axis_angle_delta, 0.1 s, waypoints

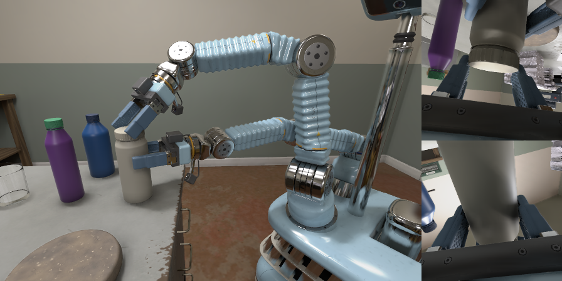R 277 643 111, 22 98 1, -98 22 0, 70. L 278 657 182, -9 76 -64, -99 -12 1, 62. Camera -192 785 312, 74 -58 -34, -62 -79 0

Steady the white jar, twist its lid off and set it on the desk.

right position: -0.1 0.0 -0.1; rotation: -0.89 0.11 0.44 1.1; gripper: 6.1
left position: 0.0 -0.2 0.0; rotation: 0.00 0.01 1.00 15.1; gripper: 5.2
